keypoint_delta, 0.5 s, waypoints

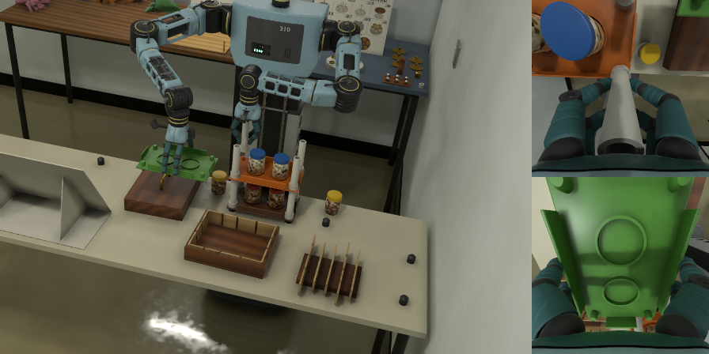R -187 1058 1606, 0 100 -1, 21 1 98, 112, tips 18 -77 124, 19 79 123, -19 79 123, -19 -78 123. L 26 1031 1731, 1 100 0, -98 1 18, 16, tips 18 17 131, 19 -16 131, -19 -6 128, -19 7 128. Base. Camera 1247, 5 56 82, 100 -9 0

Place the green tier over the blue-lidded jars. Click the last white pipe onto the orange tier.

R500499500501501500501501500t500527509i500461511m501457511r501530510 L500516500513499497484499503t500491497i500514495m500504498r500497499
